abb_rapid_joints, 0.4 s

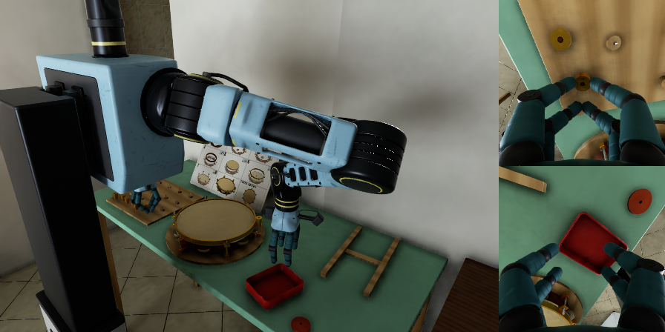R joints 69 67 -108 125 -121 65 43, 323 -241 113, 0 0 -100, -92 -39 0, 56, tips 19 -36 131, 19 36 131, -19 35 131, -19 -36 131. L joints 24 80 -76 115 -128 50 36, 274 352 36, 0 -1 -100, 98 -20 1, 15, tips 19 16 130, 19 -15 131, -19 -7 129, -19 7 129. Torso joints 861. Base. Camera -268 -658 651, 68 62 -38, 67 -74 0
T_ROB_R: MoveAbsJ [68.6,67.2,-107.9,124.8,-120.5,65.5,42.8], vmax, fine, tool0;
T_ROB_R: g_MoveTo 55.6;
T_ROB_R: Set_thumb [18.6,-36.1,130.7];
T_ROB_R: Set_index [18.6,35.7,131.0];
T_ROB_R: Set_middle [-18.6,35.5,130.8];
T_ROB_R: Set_ring [-18.6,-35.8,131.1];
T_ROB_L: MoveAbsJ [23.5,80.5,-76.0,115.3,-127.9,49.6,36.1], vmax, fine, tool0;
T_ROB_L: g_MoveTo 15.2;
T_ROB_L: Set_thumb [18.7,16.4,130.4];
T_ROB_L: Set_index [18.6,-14.9,130.6];
T_ROB_L: Set_middle [-18.6,-6.6,128.8];
T_ROB_L: Set_ring [-18.6,7.2,129.0];
Set_torso [861.0];
Set_base [0.0,0.0,0.0];

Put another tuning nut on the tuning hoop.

T_ROB_R: g_MoveTo 55.5;
T_ROB_R: Set_thumb [18.6,-36.3,130.7];
T_ROB_R: Set_index [18.6,35.6,131.0];
T_ROB_R: Set_middle [-18.6,35.6,130.9];
T_ROB_R: Set_ring [-18.6,-35.9,131.1];
T_ROB_L: MoveAbsJ [27.2,87.5,-71.6,129.6,-123.8,58.6,39.4], vmax, fine, tool0;
T_ROB_L: g_MoveTo 0.2;
T_ROB_L: Set_thumb [18.7,-0.5,122.6];
T_ROB_L: Set_index [18.6,11.1,116.6];
T_ROB_L: Set_middle [-18.6,14.9,117.0];
T_ROB_L: Set_ring [-18.6,-14.1,117.2];
Set_base [0.1,-0.2,0.0];
